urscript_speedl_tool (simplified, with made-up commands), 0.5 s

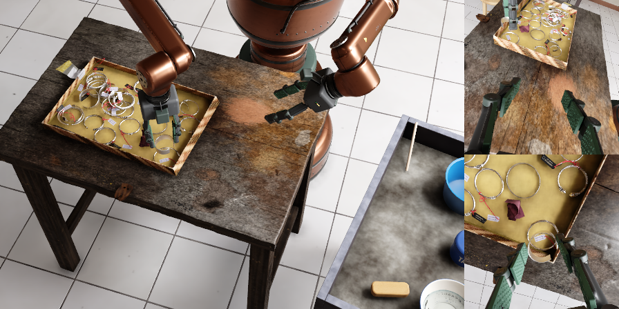R -181 1363 1062, -1 100 4, 97 0 26, 53. L 125 1287 1113, -69 68 25, 31 -3 95, 77. Camera 1459, 0 80 59, 100 0 0

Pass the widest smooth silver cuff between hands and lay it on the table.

right: speedl(in_tool([0.012, 0.126, -0.005, -0.09, 0.00, 0.31]), a=5)
right: rq_move(166)
left: speedl(in_tool([0.000, 0.000, 0.000, 0.00, 0.00, 0.00]), a=5)
left: rq_move(114)
